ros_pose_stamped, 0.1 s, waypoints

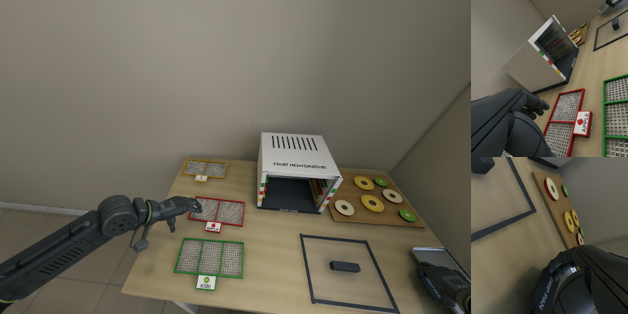R 221 -550 41, -3 -38 -93, 100 -7 0, 50, tips 12 8 105, 20 71 105, 5 71 106, -9 35 47, -18 35 42. L 407 142 114, 12 -17 -98, -55 81 -21, 81, tips 13 10 103, 18 -89 104, 3 -90 105, -11 -90 102, -24 -88 86. Base. Camera 135 -3 619, 75 -3 -67, -4 -100 0
right_pose: {position: {x: 0.2214, y: -0.5504, z: 0.0414}, orientation: {x: 0.719, y: 0.668, z: -0.142, w: 0.129}}
right_gripper: {position: 0.0500}
right_thumb: {thumb_x: 0.0123, thumb_y: 0.0080, thumb_z: 0.1048}
right_index: {index_x: 0.0205, index_y: 0.0705, index_z: 0.1053}
right_middle: {middle_x: 0.0051, middle_y: 0.0706, middle_z: 0.1057}
right_ring: {ring_x: -0.0088, ring_y: 0.0349, ring_z: 0.0469}
right_little: {little_x: -0.0184, little_y: 0.0352, little_z: 0.0424}
left_pose: {position: {x: 0.4071, y: 0.1421, z: 0.1142}, orientation: {x: -0.293, y: 0.950, z: -0.101, w: 0.032}}
left_gripper: {position: 0.0806}
left_thumb: {thumb_x: 0.0126, thumb_y: 0.0103, thumb_z: 0.1033}
left_index: {index_x: 0.0177, index_y: -0.0890, index_z: 0.1043}
left_middle: {middle_x: 0.0034, middle_y: -0.0895, middle_z: 0.1053}
left_ring: {ring_x: -0.0105, ring_y: -0.0901, ring_z: 0.1021}
left_little: {little_x: -0.0237, little_y: -0.0879, little_z: 0.0857}
base: {forward: 0.0000, left: 0.0000, turn_left: 0.000}

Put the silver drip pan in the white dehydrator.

right_pose: {position: {x: 0.2328, y: -0.5084, z: 0.0490}, orientation: {x: 0.653, y: 0.732, z: -0.130, w: 0.143}}
right_gripper: {position: 0.0352}
right_thumb: {thumb_x: 0.0145, thumb_y: 0.0419, thumb_z: 0.0966}
right_index: {index_x: 0.0190, index_y: 0.0531, index_z: 0.1033}
right_middle: {middle_x: 0.0046, middle_y: 0.0521, middle_z: 0.1009}
right_ring: {ring_x: -0.0088, ring_y: 0.0359, ring_z: 0.0469}
right_little: {little_x: -0.0179, little_y: 0.0347, little_z: 0.0426}
left_pose: {position: {x: 0.4074, y: 0.1424, z: 0.1139}, orientation: {x: -0.293, y: 0.950, z: -0.101, w: 0.031}}
base: {forward: -0.0002, left: 0.0001, turn_left: 0.000}
